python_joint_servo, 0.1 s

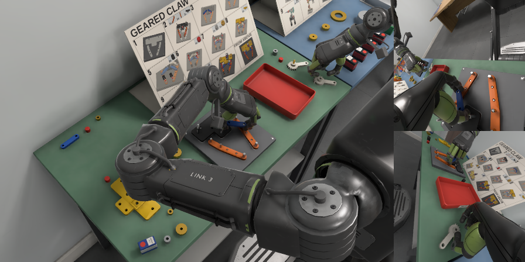R joints 67 93 -101 112 117 -29 -60, 330 -363 28, 1 3 -100, 61 79 4, 12, tips 18 28 106, 17 66 108, 6 43 74, -10 40 66, -21 39 60. L joints 72 22 -93 92 103 -60 -69, 381 -28 42, 10 -3 -99, 62 78 4, 46, tips 15 -11 124, 24 -69 125, 6 -75 125, -10 -43 56, -22 -42 51. Torso joints 386. Base. Camera 16 492 915, 40 -40 -82, -70 -71 0
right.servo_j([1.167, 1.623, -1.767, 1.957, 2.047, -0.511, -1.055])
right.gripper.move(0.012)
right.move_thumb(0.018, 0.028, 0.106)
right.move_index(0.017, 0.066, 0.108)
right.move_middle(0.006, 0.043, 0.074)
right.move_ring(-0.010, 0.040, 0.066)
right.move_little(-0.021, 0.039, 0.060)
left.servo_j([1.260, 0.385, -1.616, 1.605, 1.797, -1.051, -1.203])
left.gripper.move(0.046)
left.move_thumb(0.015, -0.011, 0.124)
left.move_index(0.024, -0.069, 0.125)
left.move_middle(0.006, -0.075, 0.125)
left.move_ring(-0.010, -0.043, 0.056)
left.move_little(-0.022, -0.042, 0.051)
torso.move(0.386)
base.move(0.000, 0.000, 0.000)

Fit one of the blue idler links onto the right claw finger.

right.move_thumb(0.018, 0.027, 0.107)
left.servo_j([1.259, 0.385, -1.617, 1.602, 1.796, -1.052, -1.205])
left.gripper.move(0.043)
left.move_thumb(0.015, -0.012, 0.124)
left.move_ring(-0.010, -0.043, 0.055)
